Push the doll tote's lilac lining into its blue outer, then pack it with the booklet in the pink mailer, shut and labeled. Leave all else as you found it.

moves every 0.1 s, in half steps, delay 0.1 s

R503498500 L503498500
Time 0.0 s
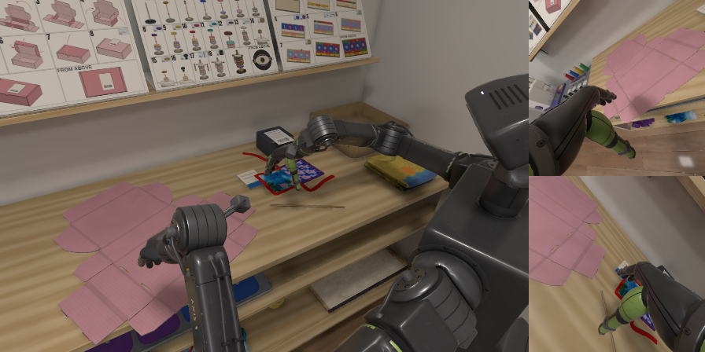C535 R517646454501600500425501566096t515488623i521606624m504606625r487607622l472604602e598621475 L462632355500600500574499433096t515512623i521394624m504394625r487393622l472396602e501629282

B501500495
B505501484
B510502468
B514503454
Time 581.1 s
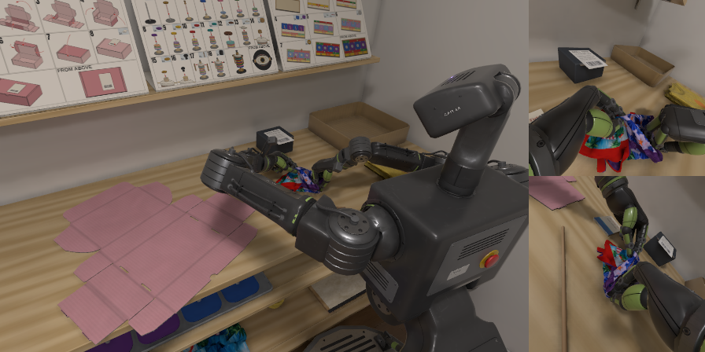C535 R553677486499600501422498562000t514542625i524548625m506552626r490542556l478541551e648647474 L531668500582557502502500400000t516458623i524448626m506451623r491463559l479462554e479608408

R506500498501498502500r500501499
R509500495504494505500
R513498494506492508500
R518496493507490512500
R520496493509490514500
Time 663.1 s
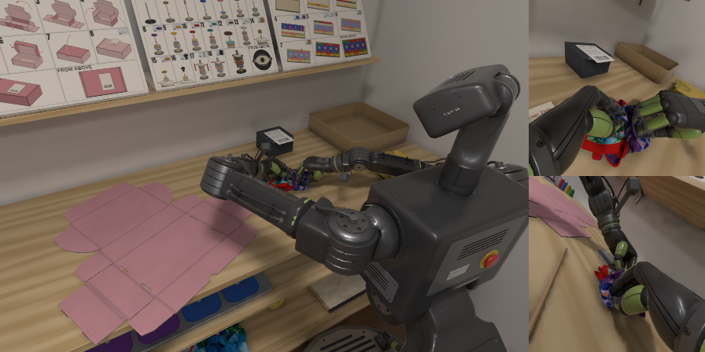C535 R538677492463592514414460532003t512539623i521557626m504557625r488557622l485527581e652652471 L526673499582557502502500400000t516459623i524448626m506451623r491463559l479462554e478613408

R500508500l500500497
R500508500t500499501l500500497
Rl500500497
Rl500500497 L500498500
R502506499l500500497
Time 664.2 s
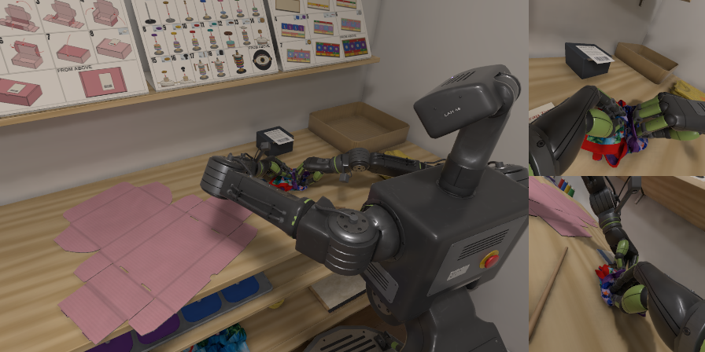C535 R538677492462592515414460532000t512543623i521557626m504557625r488557622l484528571e652652471 L526673499582557502502500400000t516459623i524448626m506451623r491463559l479462554e478612408

R500506500497500497500l500501497 L497486500
R499506498499500496500l500501497 L497484500
R499506498499500496500l499501497 L497482500
R500506500498500494500l499501497 L499482498
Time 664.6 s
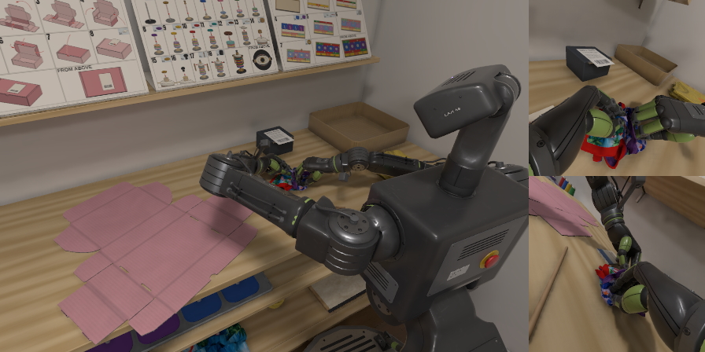C535 R538678492464592514414462533000t512543623i521557626m504557625r488557622l483529567e651651471 L525669499582557502502500400000t516459623i524448626m506451623r491463559l479462554e478610407

Rl499501497 L499484498
Rl500501497 L498488501
R502508499499500498500l500501497 L500492500
Rl500501498 L500494500
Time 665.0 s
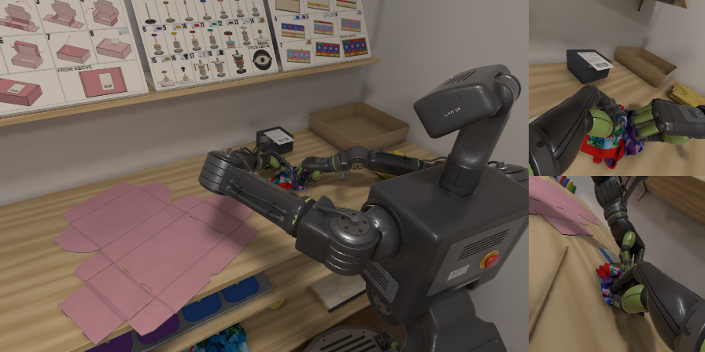C535 R538678492466593513413464533000t512543623i521557626m504557625r488557622l483531563e651651472 L525667500582557502502500400000t516459623i524448626m506451623r491463559l479462554e478608407

Rl499502498
Rl499502498
Rl499502498
Rl499502498
Ri500504500m500504500r500504500l499502498
Rt500494501i499505500m501506499r501505499l499502498
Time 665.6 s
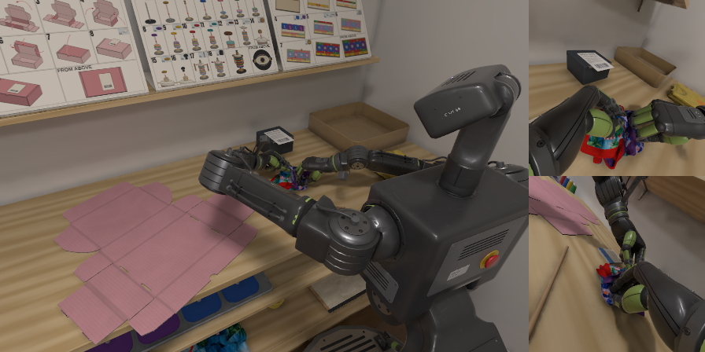C535 R538678492466593513413464533000t512544623i521557626m504557625r488557622l481534559e651651472 L525667500582557502502500400000t516459623i524448626m506451623r491463559l479462554e478608407

Ri499505500m501506499r501505499l499502498
Ri500505500m500506500r500506500l499502498
Ri500505500m500508501r500508501l499502498
Ri500505500m500508501r499508501
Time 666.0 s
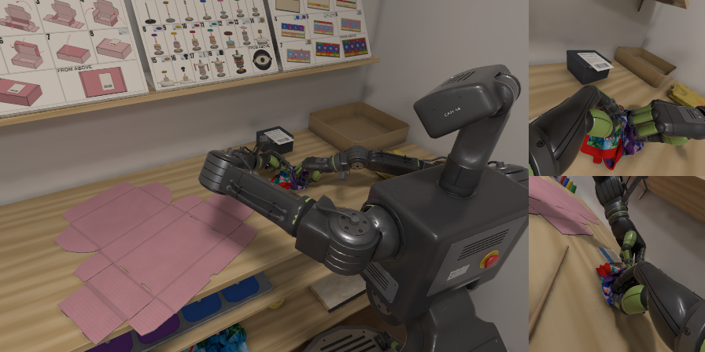C535 R538678492466593513413464533006t512544622i521564625m504565624r488566621l479537556e651651472 L525667500582557502502500400000t516459623i524448626m506451623r491463559l479462554e478608407

Ri500506500m500508501r499508500
Ri500507500m500508501r499508500
Ri500508500m500509501r500507500 L502498499
Ri500508501
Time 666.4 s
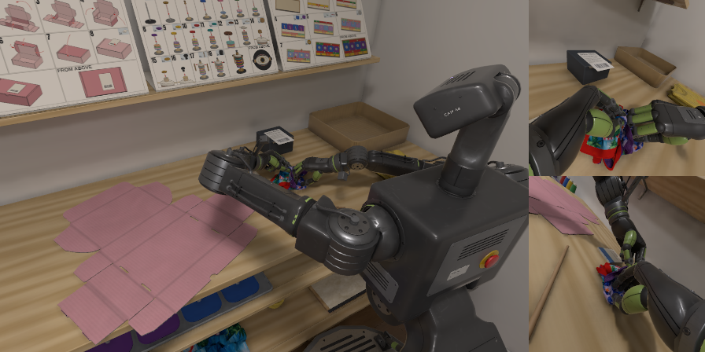C535 R538678492466593513413464533011t512545621i521571625m504572625r487576622l479538555e651651472 L525667500582557502502500400000t516458623i524448626m506451623r491463559l479462554e478608407

Rt500492503i500507500
hold
hold
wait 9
R500502500500500497500
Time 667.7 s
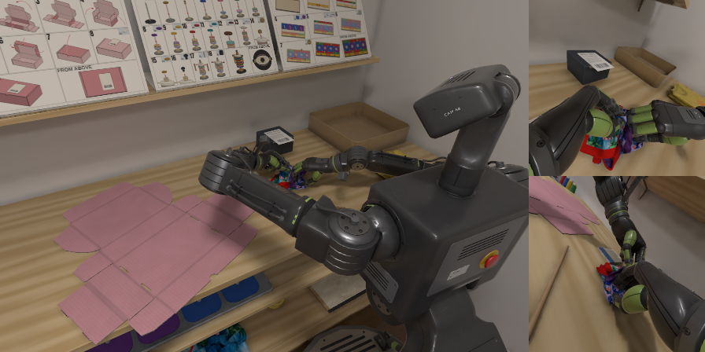C535 R538678492466593513413464533014t512545621i520576625m504573625r488578622l479538555e651651472 L525667500582557502502500400000t516458623i524448626m506451623r491463559l479462554e478608407

R499504498499500496500 L499498498
R499504498498500494500 L496496498
R499506498496500493500 L494496500
R499506498497500490500 L494496500
